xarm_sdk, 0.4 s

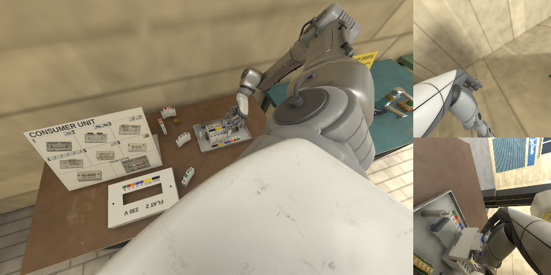R 383 -463 105, 32 60 -73, -89 46 -1, 24, tips 14 22 134, 17 76 135, 7 48 68, -11 47 60. L 379 538 671, 84 -53 7, -54 -84 7, 104, tips 9 10 133, 25 -112 135, 6 -113 135, -11 -113 131. Base. Head -43 58. Camera 101 -47 757, 38 -36 -85, -69 -73 0
right.set_servo_cartesian([382.6, -462.9, 104.5, -179.3, 42.8, -116.7])
right.set_gripper_position(199)
right.move_thumb(13.8, 21.5, 133.9)
right.move_index(17.1, 75.6, 135.3)
right.move_middle(7.1, 48.5, 67.8)
right.move_ring(-10.8, 46.9, 60.3)
left.set_servo_cartesian([378.7, 537.7, 670.9, 44.5, -84.2, 103.2])
left.set_gripper_position(850)
left.move_thumb(8.8, 9.9, 133.1)
left.move_index(24.9, -112.5, 134.8)
left.move_middle(6.5, -112.5, 135.3)
left.move_ring(-11.4, -113.2, 131.3)
base.move(0.0, 0.0, 0.0)
head.move(-43.3, 58.3)

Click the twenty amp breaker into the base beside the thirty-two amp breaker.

right.set_servo_cartesian([381.7, -461.0, 78.5, -177.3, 42.6, -115.2])
right.set_gripper_position(76)
right.move_thumb(14.8, 51.5, 125.9)
right.move_index(20.0, 47.6, 126.0)
right.move_middle(7.1, 48.5, 67.7)
left.set_servo_cartesian([378.6, 537.8, 670.8, 43.9, -84.2, 103.8])
